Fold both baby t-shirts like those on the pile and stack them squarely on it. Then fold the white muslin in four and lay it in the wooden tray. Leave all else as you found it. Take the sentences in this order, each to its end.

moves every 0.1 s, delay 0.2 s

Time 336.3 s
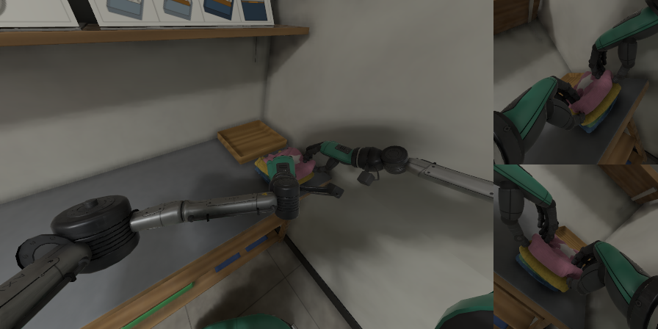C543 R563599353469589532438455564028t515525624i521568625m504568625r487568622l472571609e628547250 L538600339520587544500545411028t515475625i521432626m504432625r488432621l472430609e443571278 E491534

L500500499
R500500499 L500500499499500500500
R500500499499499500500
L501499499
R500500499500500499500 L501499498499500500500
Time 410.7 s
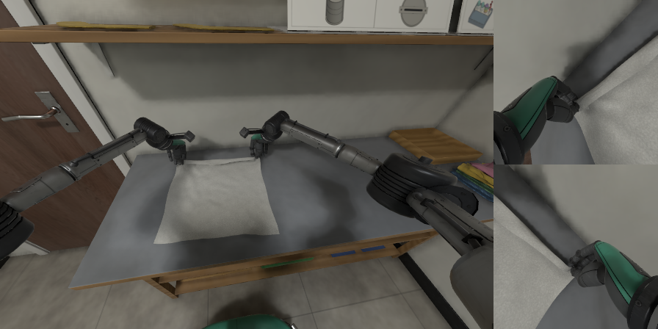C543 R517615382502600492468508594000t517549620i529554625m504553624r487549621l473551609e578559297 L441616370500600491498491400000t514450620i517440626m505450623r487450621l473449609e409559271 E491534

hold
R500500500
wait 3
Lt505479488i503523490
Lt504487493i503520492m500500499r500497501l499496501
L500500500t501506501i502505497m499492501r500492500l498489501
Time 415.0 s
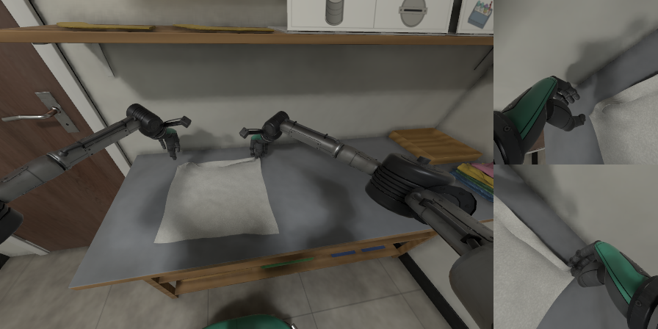C543 R518616382502600492468508594000t517549620i529554625m504553624r487549621l473551609e578560297 L437605374501600497516497401034t515477624i521429625m504429625r487428622l472427609e407555271 E491534

L514500495500492499500
L517501493500490499500
L518502493501489498500
L518502492501489498500
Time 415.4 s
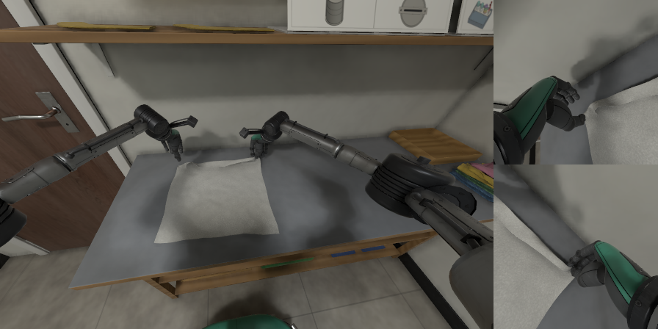C543 R518616382502600492468508594000t517549620i529554625m504553624r487549621l473551609e578560297 L442606371503600497527496404034t515477624i521429625m504429625r487428622l472427609e408555272 E491534

L517502492501489498500
L516503493500489498500
L516504493500490498500
L514504493501490499500
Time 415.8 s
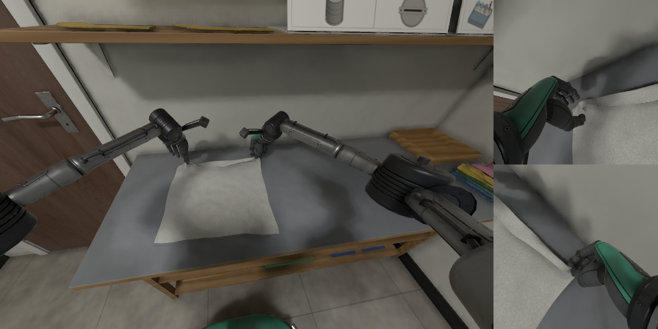C543 R518616382502600492468508594000t517549620i529554625m504553624r487549621l473551609e578560297 L450607368507600499543496410034t515477624i521429625m504429625r487428622l472427609e411557273 E491534

L513506493501490499500
L513509493501490499500
L512512493501489499500e508504504
L511514493500490499500
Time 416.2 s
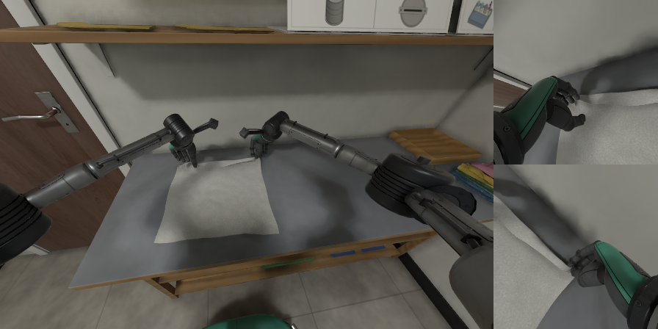C543 R518616382502600492468508594000t517549620i529554625m504553624r487549621l473551609e578560297 L456610365508600502556497417034t515477624i521429625m504429625r487428622l472427609e414560274 E491534

L510514494500491499500
L507513495501492499500
L505511497501495499500
L501507500500497500500
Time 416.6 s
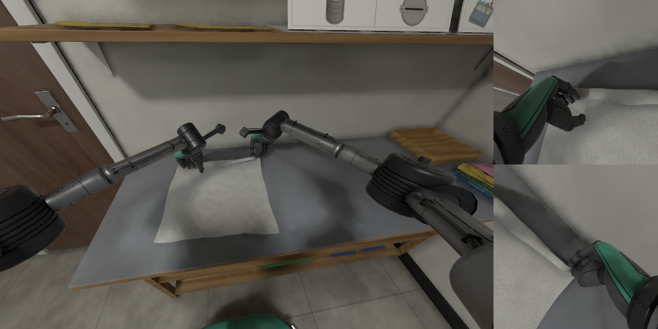C543 R518615382502600492468508594000t517549620i529554625m504553624r487549621l473551609e578559297 L460615363510599504567496426034t515477624i521429625m504429625r487428622l472427609e417562275 E491534

L497504503
L493501507
L490500511
L489500512
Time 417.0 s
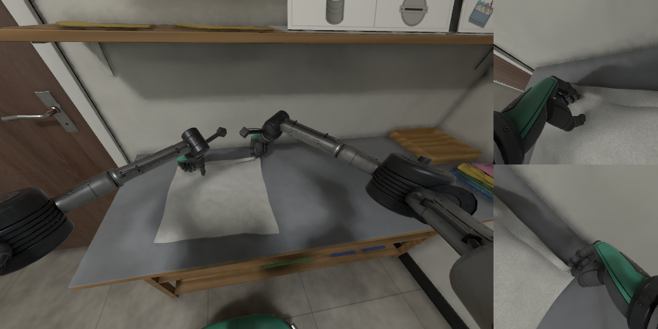C543 R518615382502600492468508594000t517549620i529554625m504553624r487549621l473551609e578559297 L459618364510599504569496428034t515477624i521429625m504429625r487428622l472427609e419563275 E491534

L488500512
L488500511
L489499511
L489499511
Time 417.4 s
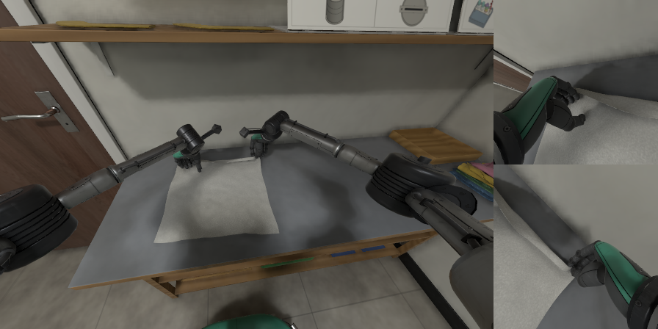C543 R518615382502600492468508594000t517549620i529554625m504553624r487549621l473551609e578559297 L454618369510599504569496428034t515477624i521429625m504429625r487428622l472427609e420562276 E491534

L489499511
L489499509
L490499508
L490500505
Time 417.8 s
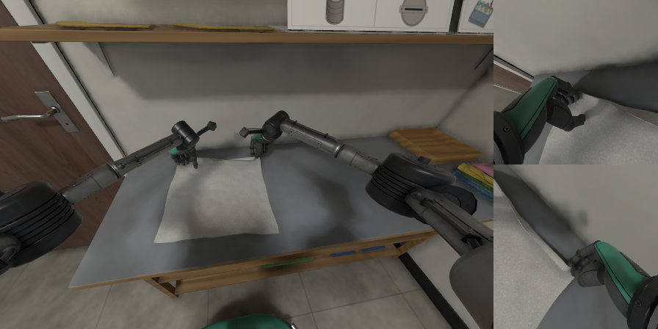C543 R518615382502600492468508594000t517549620i529554625m504553624r487549621l473551609e578559297 L449618374510599504569496428033t515477624i521429625m504429625r487428622l472427609e422561277 E491534

L491500503
L490500502500501500500
L490500501500502500500
L490500501500502501500
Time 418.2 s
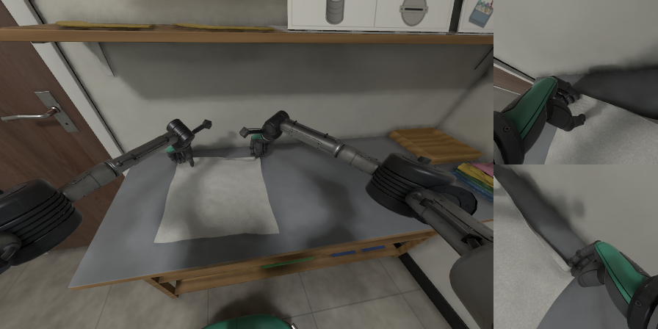C543 R518615382502600492468508594000t517549620i529554625m504553624r487549621l473551609e578559297 L445618376510599504569496427033t515477624i521429625m504429625r487428622l472427609e422561277 E491534

L491499501500502501500
L491499501500503501500
L491499500500503502500e494496498
L492500499500503502500
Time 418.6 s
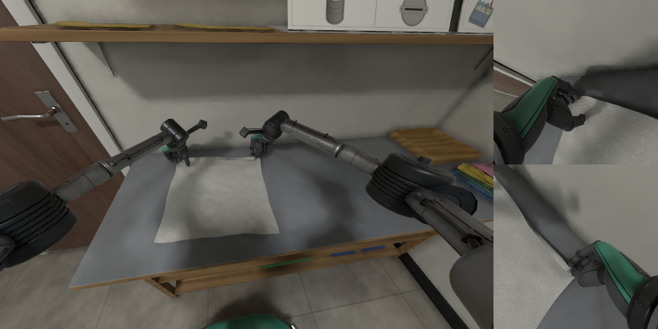C543 R518615382502600492468508594000t517549620i529554625m504553624r487549621l473551609e578559297 L441618376509600503566497425033t515477624i521429625m504429625r487428622l472427609e420561277 E491534

L494499499500503501500
L496500499
L497499500500501500500
hold
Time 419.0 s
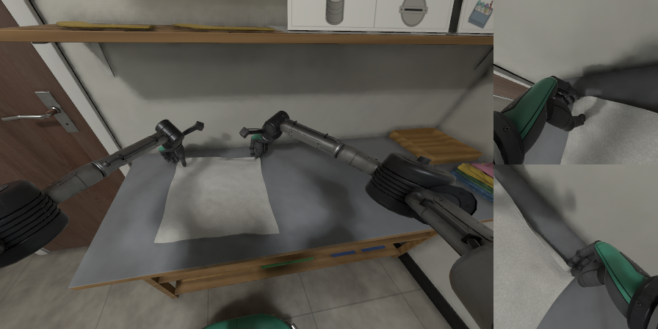C543 R518615382502600492468508594000t517549620i529554625m504553624r487549621l473551609e578559297 L438618376507600503563498422033t515477624i521429625m504429625r487428622l472427609e418560276 E491534

hold
hold
L501500499499501502500t500498500i500501500m500501500r500502500l500501500
L503500498499502504500t500496499r500506500l500505500
L504499498500502504500t501489498i500504499m500503499
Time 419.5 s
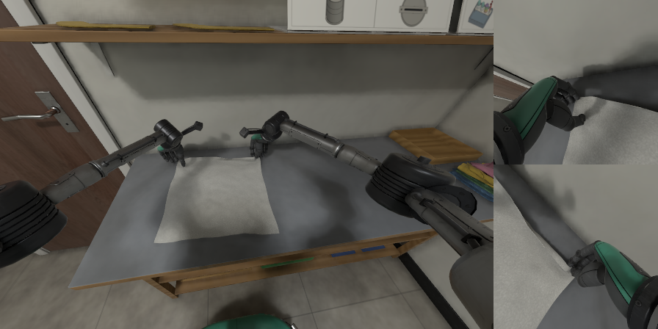C543 R518615382502600492468508594000t517549620i529554625m504553624r487549621l473551609e578559297 L438618376506600502562498422033t515477624i521429625m504429625r487429622l472427609e418560276 E491534

L504499499500501503500t500498500i500501500m500501500r500502500l500502500
L503499499499501504500t500495500i500503500m500501500r500502500l501502500
L503499499499502504500t499506501i500499501r500496500l501497500
L502500499
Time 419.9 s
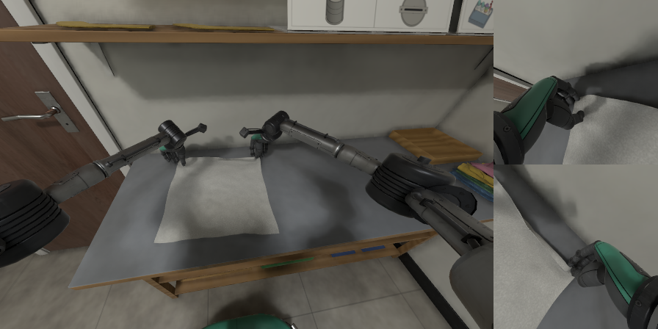C543 R518615382502600492468508594000t517549620i529554625m504553624r487549621l473551609e578559297 L439618376500600502560501420025t516471624i521432625m504431625r487433622l472431609e419560277 E491534

L501500499l500497500
Lr500499500
hold
hold
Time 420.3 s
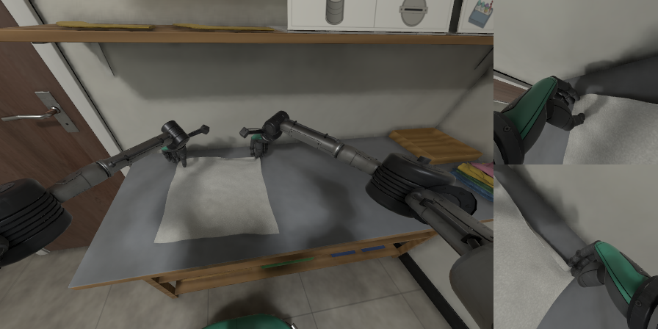C543 R518615382502600492468508594000t517549620i529554625m504553624r487549621l473551609e578559297 L439618375498600501559502420030t515476624i521431626m504431625r487430622l473428609e419560277 E491534

L500501500
L500503500
L500504500
L500504500
L500505499
hold
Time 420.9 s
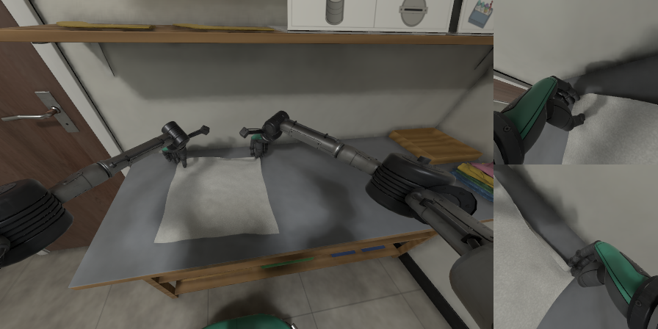C543 R518615382502600492468508594000t517549620i529554625m504553624r487549621l473551609e578559297 L439619376498600501559502420030t515476624i521431626m504431625r487430622l473428609e419560277 E491534

L499505500
hold
Lt501500501i500499500
hold
hold
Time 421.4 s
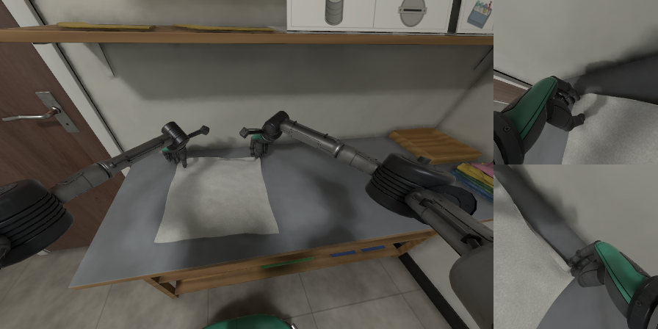C543 R518615382502600492468508594000t517549620i529554625m504553624r487549621l473551609e577560297 L439619376499600501559502420030t515476625i521430625m504431625r487430622l473428609e419560277 E491534

Lt501495500i500505500m500504500r500506500l500505500
Lt500494500
Li500506500m500504500r500506500l500505500
L499505500t500493500i500506500m500505501r500506500l500505500
L499505500t501493499i500506500m500504500r500506500l500505500
Lt501492499i500506500m500505500r500506500l500505500
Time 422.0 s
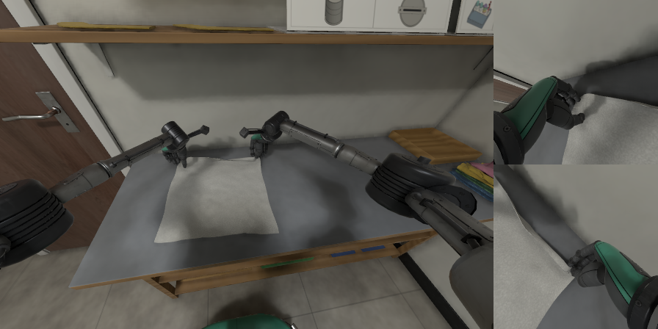C543 R517615382502600492468508594000t517549620i529554625m504553624r487549621l473551609e577560297 L439618376499600501559502420024t514474625i521436626m504435625r487436622l472433609e419560277 E491534

Lt501491499i500506500m500506500r500506500l500505500
Li500506500m500505500r500506500l500505500
Lt501492500i500507500m500505500r500506500l500505500
Lt500494499i500507499m500506499r500506500l500505500
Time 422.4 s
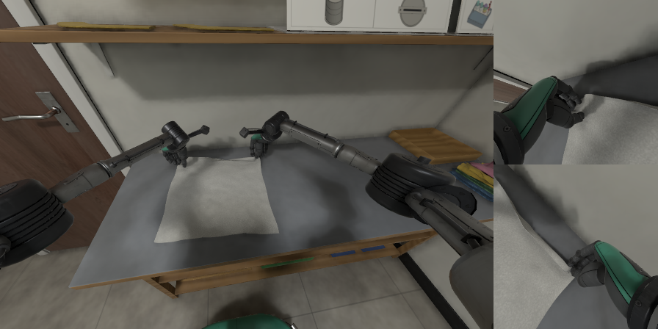C543 R518615382502600492468508594000t517549620i529554625m504553624r487549621l473551609e577560297 L440618376499600501559502420013t514469625i521442626m504441626r487444622l472440609e419560277 E491534

R500500500 Lt500494500i500508499r500506500l500505500
Lt500493500i500504499m500505500r500505499l500505500
Lm500505500l500505500
Lt500500499m500505500l500505500
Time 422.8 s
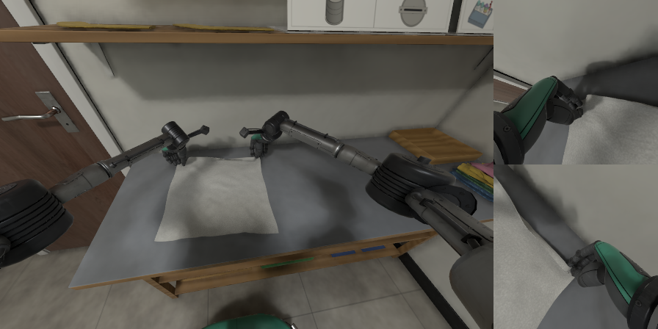C543 R518615382502600492468508594000t517549620i529554625m504553624r487549621l473551609e578560297 L439618376499600502559502420000t515462625i521448626m504448625r487452622l472447609e419560277 E491534

Lt501491497i499507498m500502499
Lt502477491i498515494m501505497
Lt505465484i498521491m501508495
Lt506461480i498524489m501510494
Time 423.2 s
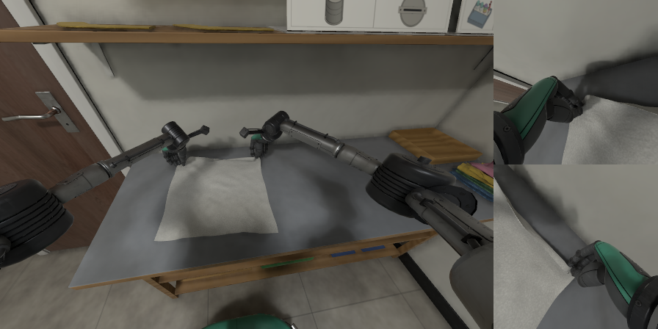C543 R518615382502600492468508594000t517549620i529554625m504553624r487549621l473551609e578560297 L439619376499600502559502420000t514461625i521448626m504450626r487453621l472451609e419560277 E491534

hold
Lt507466481
L500504500
L500504499
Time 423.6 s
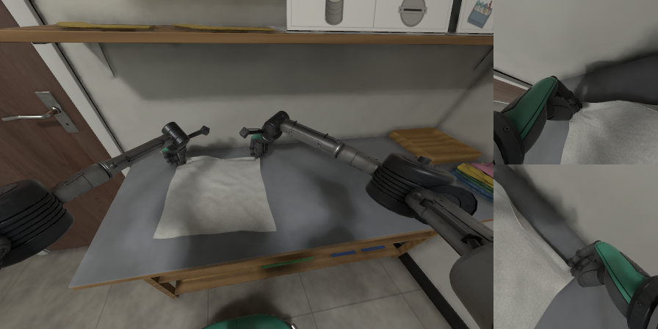C543 R518615382502600492468508594000t517549620i529554625m504553624r487549621l473551609e578560297 L439619376498600501559502420000t512451622i521454624m503452624r487453621l472451609e419560277 E491534

hold
hold
L500505499
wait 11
L500499500
L500498499499501500500
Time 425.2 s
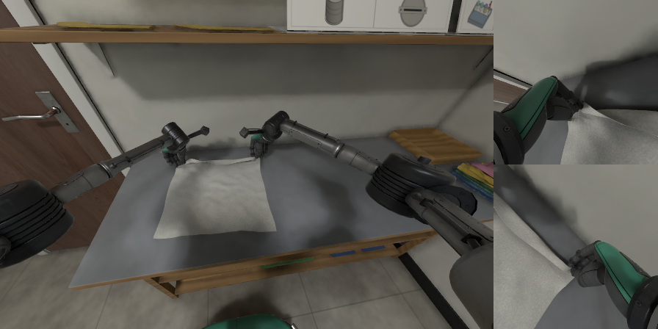C543 R518615382502600492468508594000t517549620i529554625m504553624r487549621l473551609e578560297 L439619376498600502560502420000t512451622i521454624m502451624r487453621l472451609e419560277 E491534

L500495499500502500500
L500493499500502500500
L500491499t507472484
L500491499500501499500
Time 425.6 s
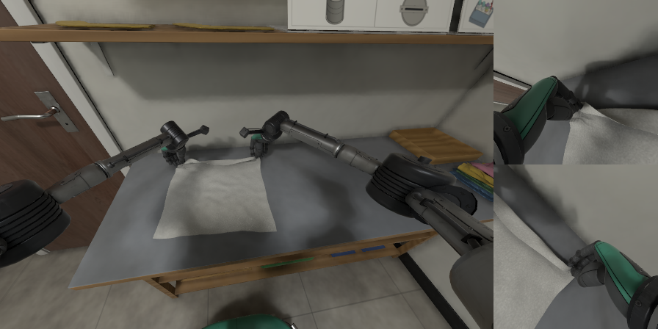C543 R518615382502600492468508594000t517549620i529554625m504553624r487549621l473551609e578559297 L439617375498600501558502418000t512450622i521454624m502451624r487453621l472451609e418560276 E491534

hold
hold
hold
hold
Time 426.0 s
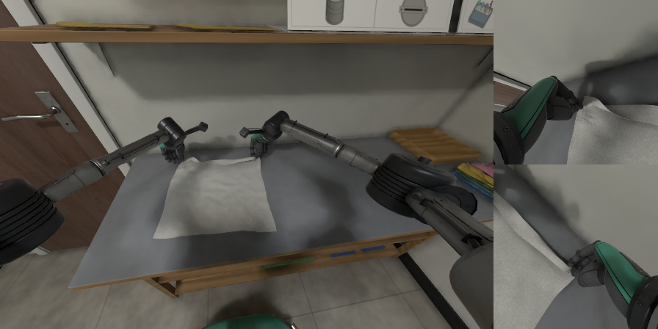C543 R518615382502600492468508594000t517549620i529554625m504553624r487549621l473551609e578559297 L439615375499600501557501418000t512450622i521454624m502451624r487453621l472451609e417559276 E491534

Lt503504502i500497501m502499501r500496500l501496500
hold
Lt503502501i500499500m502500500
Lt503494497i500505498m500503499
Lt502496498i500504499m500502499
Lt501500499i500502500m500501500
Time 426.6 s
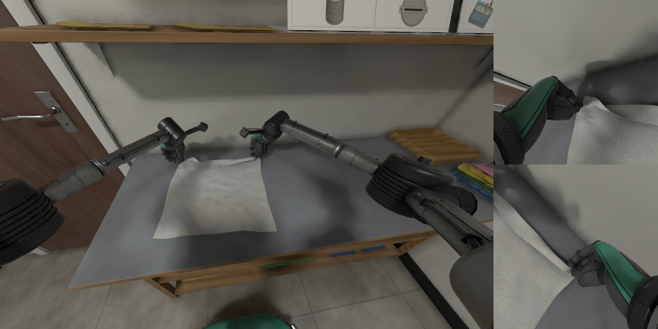C543 R518615382502600492468508594000t517549620i529554625m504553624r487549621l473551609e578559297 L439615375499600501557501418000t513452623i522450626m504449626r487449621l473448609e417559276 E491534

Lt501504500i500499500m500499500
Lt500505501i500498501
Lt500503500
Lt500501500i501498501
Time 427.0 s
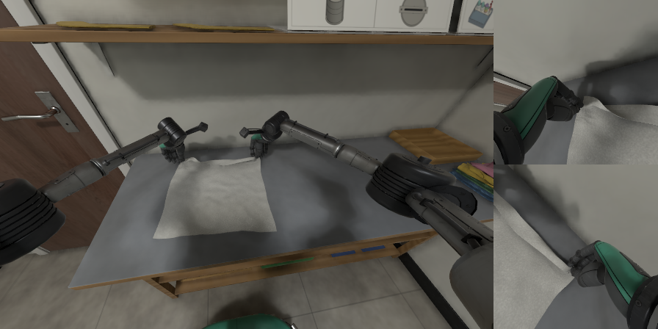C543 R518615382502600492468508594000t517549620i529554625m504553624r487549621l473551609e578559297 L439615375499600501557501418000t513454622i522452625m503449625r487449621l473448609e417559276 E491534

L500499500i502498501m499499501
L500499501499501500500t500506501i502494502m499495502r500496501l499496501
L500499502499502500500t499517502i501485503m499488502r500491501l499492501
L499498502500503500500t499525501i501479502m499480501r500481501l498483500
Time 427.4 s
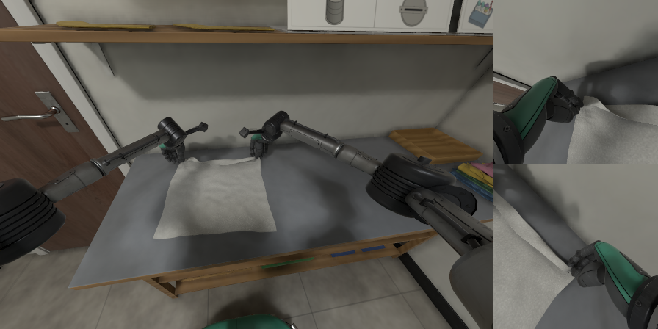C543 R518615382502600492468508594000t517549620i529554625m504553624r487549621l473551609e578559297 L439615375499600501557501418000t513454622i524450626m503449626r487449621l473447609e418559276 E491534

L499498503500504500500t500521500i500480500m500480500r501485500l500485500
L499498504500505500500t501513500i499486499m501488499r501491499
L499498505500506500500i498492499r500494499l501492499
L499498504499507499500t502501501i498499499m501500499
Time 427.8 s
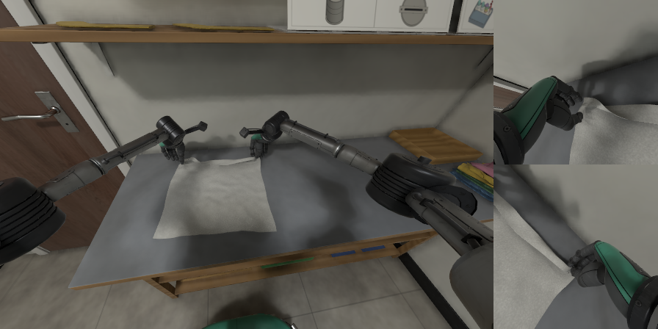C543 R518615382502600492468508594000t517549620i529554625m504553624r487549621l473551609e578559297 L439615376499600500553501415033t512477623i524430628m502428627r488432622l471431610e418558276 E491534

L499499504499508499500
L501500503500509500500m501501500
L503500503500510500500
L507501503500511500500t501499500i499501499m501501499
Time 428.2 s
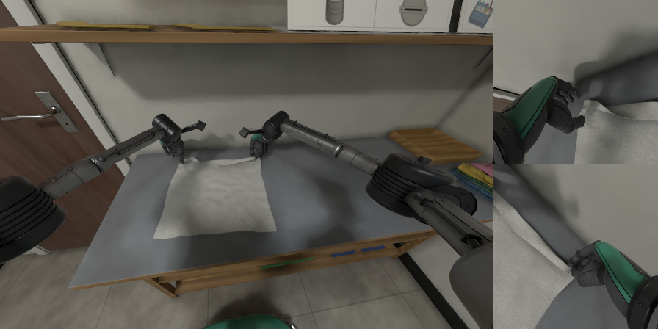C543 R518615382502600492468508594000t517549620i529554625m504553624r487549621l473551609e578559297 L439614378500600499543499410038t514480624i522427626m503427626r487427621l472425609e417558276 E491534

L509502503500511500500
L508502502500508500500
L506502501500505500500
L504503500500503500500
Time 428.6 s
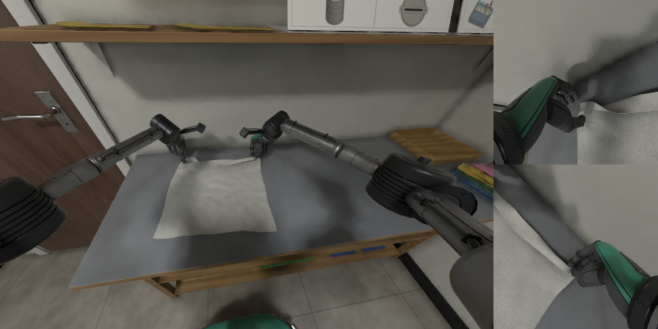C543 R518615382502600492468508594000t517549620i529554625m504553624r487549621l473551609e578560297 L442615380499600499528499404036t515479624i521428625m504428625r487427621l472425609e418558276 E491534

L502504500500502499500
L501504500
L501503499500501500500
L501502499
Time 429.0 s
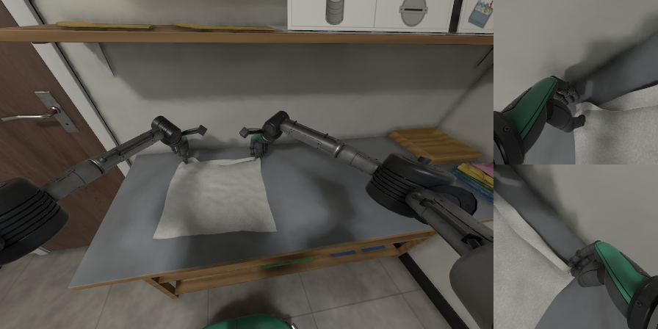C543 R518615382502600492468508594000t517549620i529554625m504553624r487549621l473551609e578560297 L443616380500600499524499403036t515479624i521428625m504428625r487427621l472425609e418559276 E491534

L500502499
hold
hold
hold
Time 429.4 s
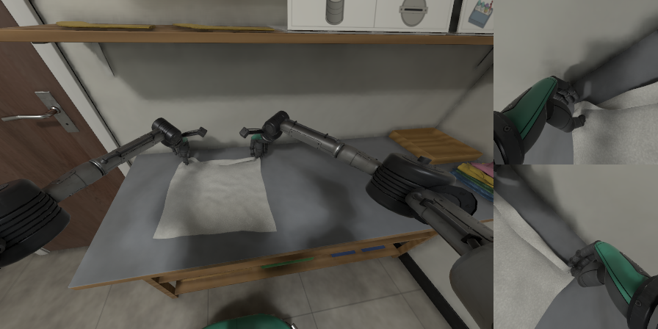C543 R518615382502600492468508594000t517549620i529554625m504553624r487549621l473551609e578560297 L443618380500600499523499403036t515479624i521428625m504428625r487427621l472425609e418560276 E491534

L500500500
L500501500
L501503500
L500503500
L500503499
L500503499
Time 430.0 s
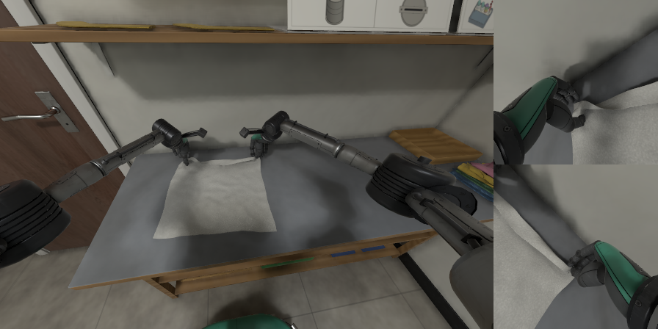C543 R518615382502600492468508594000t517549620i529554625m504553624r487549621l473551609e578560297 L443618380500600499523499403036t515479624i521428625m504428625r487427621l472425609e419560276 E491534

L500504499
hold
hold
hold
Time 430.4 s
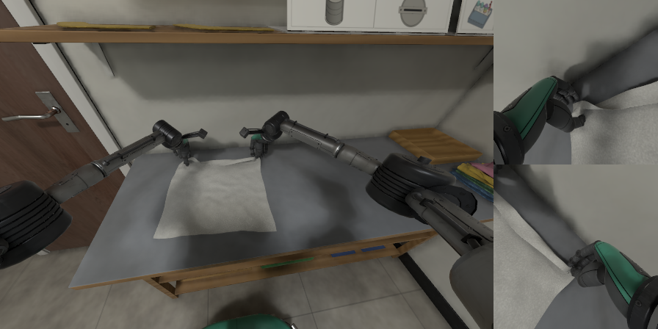C543 R518615382502600492468508594000t517549620i529554625m504553624r487549621l473551609e578560297 L443619380500600500523500403036t515479624i521429625m504428625r487427621l472425609e419560276 E491534

hold
L500504499i500499501
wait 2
Lt500497500i500503500m500504500r500504500l500505500
Lt500496501i500506500r500505500l500506500
L500504498m500504501
L500504497t500496500i500506499m500504500r500505500l500505500
L500505496t500495500i500507499m500505500r500504500l500505500
L500504496t500495500i500507500m500505500r500505500l500505500
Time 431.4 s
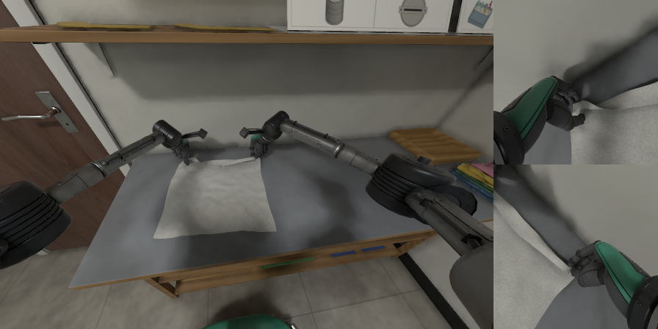C543 R518615382502600492468508594000t517549620i529554625m504553624r487549621l473551609e578560297 L443618380500600500523500403029t515476625i521431626m504432625r487432621l472431609e418560276 E491534

L500504497t500496500m500505500r500505500l501505500
Lt500496500i500505500m500505500r500505500l501505500
L500504497t500495500i500507500m500505500r500505500l500505500
Lt500495500i500507499m500505500r500505500l500504500
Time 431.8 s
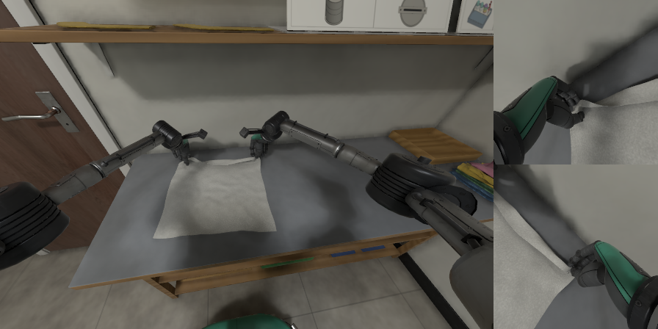C543 R518615382502600492468508594000t517549620i529554625m504553624r487549621l473551609e578560297 L444618379500600500523500403018t515471625i521437626m504438625r487438621l472437609e418560276 E491534

L500505497t500495500i500508499m500505500r500505500l500504500
L500505497t500495500i500508499m500505500r500505500l500505500
L499504497t500494500m500505500r500505500
L499504498t500495500i500505500m500505500r500505500l500505500
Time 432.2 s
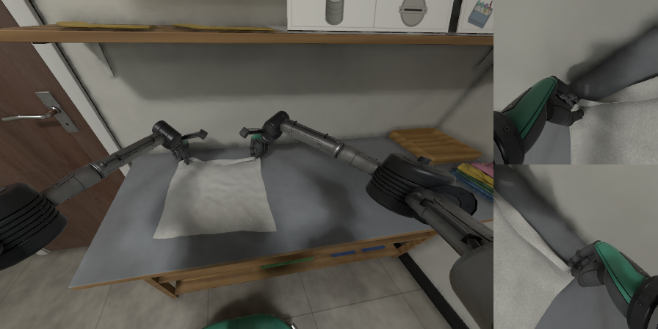C543 R518615382502600492468508594000t517549620i529554625m504553624r487549621l473551609e578560297 L444619379500600500523500403007t515465625i521444626m504444626r487444621l472442609e417561276 E491534

L499504498t500494500i500506499m500506500r500505500l500505500
Lt500499499i500507498m500506499r500505500l500505500
Lt500493498i500505498m500502499
Lt502478492i499513495m500506496
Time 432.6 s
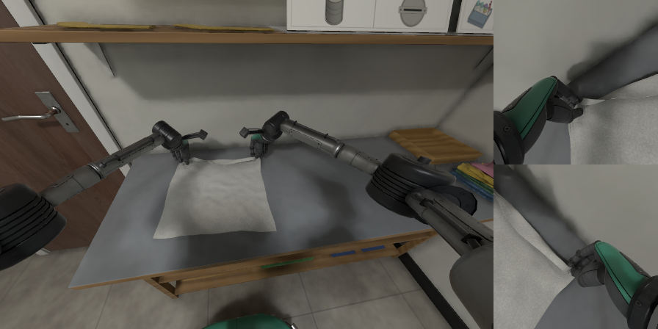C543 R518615382502600492468508594000t517549620i529554625m504553624r487549621l473551609e578560297 L444618378500600500523500403000t515462625i521447626m504448626r487450622l472448609e417561275 E491534

Lt504466485i498519492m501509495
Lt505461479i497522489m501511494
hold
Lt506462480i498523489
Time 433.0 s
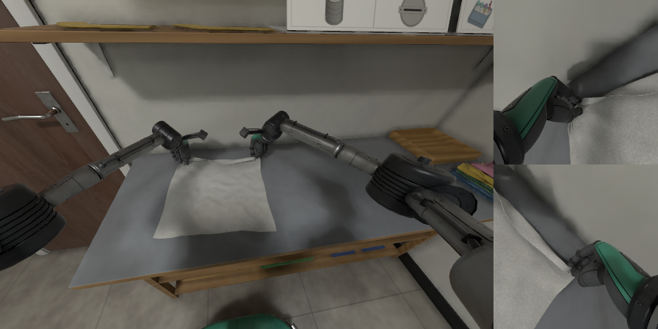C543 R518615382502600492468508594000t517549620i529554625m504553624r487549621l473551609e578560297 L444619378500600499523499403000t514461625i521448626m504449626r487453622l472451609e417561275 E491534

hold
hold
hold
L499498499500501500500
L498496498500503501500
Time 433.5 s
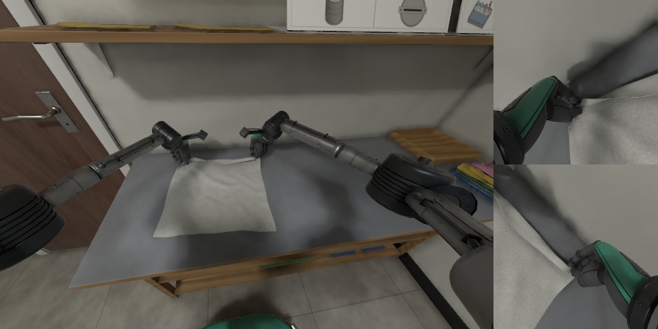C543 R518615382502600492468508594000t517549620i529554625m504553624r487549621l473551609e578560297 L444619378500600500523500403000t514460625i521448626m504449626r487453622l472451609e416561275 E491534

L498494498500504501500
L498492498500503500500
L498490498501503500500
L499491498501503500500
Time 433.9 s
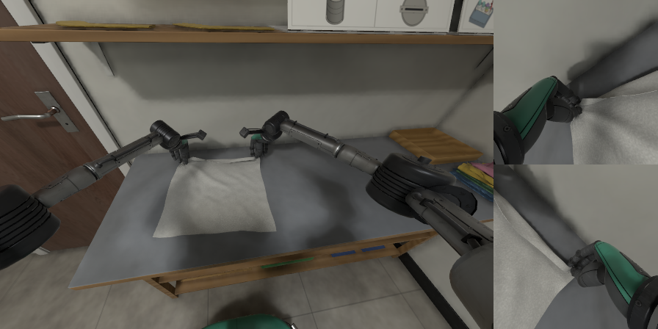C543 R518615382502600492468508594000t517549620i529554625m504553624r487549621l473551609e578559297 L443617377499600500519500402000t514460624i521448626m503449626r487453622l472451609e414560274 E491534

L499495498500502500500
hold
L500500500
hold
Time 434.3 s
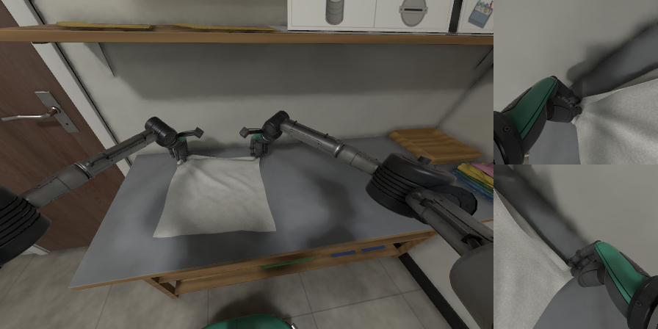C543 R518615382502600492468508594000t517549620i529554625m504553624r487549621l473551609e578559297 L443614376499600500516500401000t514460624i521448626m503449626r487453622l472451609e412560273 E491534

hold
R500498500 L500498500
R500495499 L500496499500501500500
R500492498501500500500 L500493498
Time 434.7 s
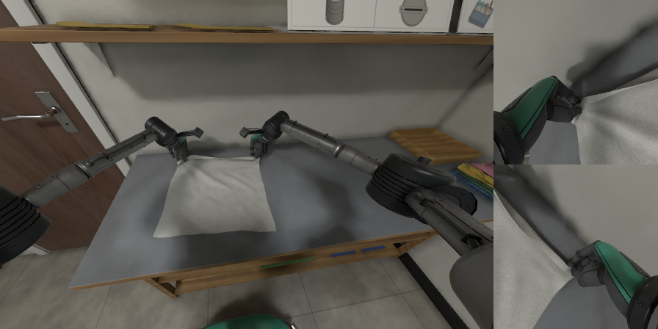C543 R518615382502600492468508594000t517549620i529554625m504553624r487549621l473551609e578559297 L443614376499600500516500401000t514460624i521448626m503449626r487453622l472451609e413559273 E491534

R501490497 L499490497
R500488495502500500500 L499487495501501500500
R500486493502500501500 L500486493501502499500
R500484491502501501500 L500485490501502499500
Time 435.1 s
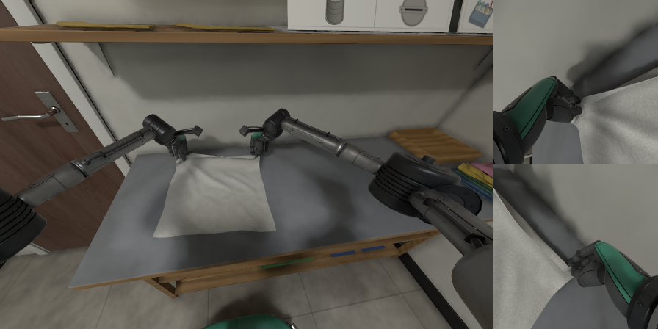C543 R518612381502600493468507595000t517549620i529554625m504553624r487549621l473551609e580558296 L443611375499600501515501401000t514460624i521448626m503449626r487453622l472451609e410558272 E491534

R501483490502501501500 L500484489501502500500
R501483488503501501500 L500484487502502500500
R501483486 L500483485
R502482481502500501500 L501482480502501500500
